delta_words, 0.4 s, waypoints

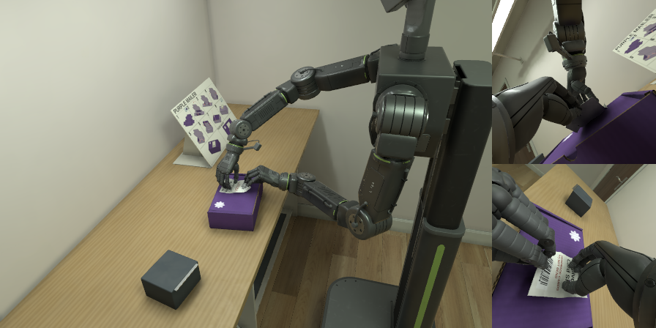R -101 742 1065, 3 100 5, -62 6 -78, 25, tips 12 20 105, 18 58 105, 4 58 105, -10 59 102, -23 60 92. L -41 720 1049, -86 49 15, 48 87 -10, 0, tips 12 -36 103, 18 -42 104, 3 -44 105, -9 -36 99, -23 -39 92. Base. Camera 1629, -4 53 85, 100 7 0

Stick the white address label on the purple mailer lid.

R right 1 down 8 tipaway 0 close 2t503503499i500502501m500500500r500500500l500500500 L left 1 down 1 tipaway 0t501483490i499514493m500511494r500501499l500499500 B500500500
